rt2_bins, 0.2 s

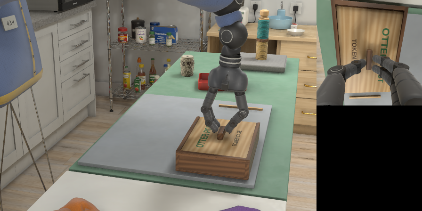R 839 -160 102, -7 -2 -100, -99 13 6, 16, tips 0 -20 177, 15 18 179, -15 19 178. Camera 889 -1516 643, -16 93 -34, 98 17 0

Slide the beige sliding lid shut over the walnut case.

0 126 128 148 129 124 128 200 128 120 128 128 136 128 128 136 128
